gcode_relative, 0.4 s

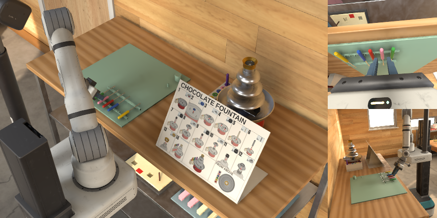R 380 393 58, 58 1 -81, -1 100 0, 26. Base. Camera -453 -906 1384, 50 53 -68, 71 -71 -3

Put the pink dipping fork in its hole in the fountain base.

G91 G1 X-0.2 Y0.1 Z-15.7
